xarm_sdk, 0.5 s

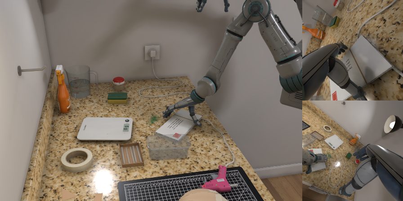R 461 133 469, 0 0 -100, 73 68 0, 93, tips 15 -10 122, 21 103 119, 4 105 123, -13 105 119, -28 101 98. L 465 324 8, -7 23 -97, -100 -5 6, 93, tips 15 33 107, 21 -127 103, 4 -128 106, -13 -129 102, -31 -122 79. Camera -113 1358 756, 52 -71 -48, -81 -59 0
right.set_servo_cartesian([461.1, 132.5, 469.4, 179.9, 0.0, 132.8])
right.set_gripper_position(850)
right.move_thumb(14.8, -9.7, 122.0)
right.move_index(21.3, 103.4, 119.1)
right.move_middle(3.9, 105.1, 122.9)
right.move_ring(-12.6, 105.4, 119.5)
right.move_little(-28.4, 101.5, 98.4)
left.set_servo_cartesian([465.1, 324.3, 7.9, 176.2, 13.3, -88.2])
left.set_gripper_position(850)
left.move_thumb(14.8, 33.5, 107.3)
left.move_index(21.3, -126.9, 102.6)
left.move_middle(3.8, -128.4, 106.2)
left.move_ring(-12.6, -128.9, 102.3)
left.move_little(-31.2, -122.0, 79.5)

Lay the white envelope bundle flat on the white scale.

left.set_servo_cartesian([465.3, 324.3, 0.5, 176.2, 13.3, -88.2])
left.move_thumb(15.1, 34.2, 106.5)
left.move_index(21.3, -126.8, 102.6)
left.move_middle(3.8, -128.4, 106.3)
left.move_ring(-12.7, -128.8, 102.4)
left.move_little(-31.2, -122.0, 79.6)
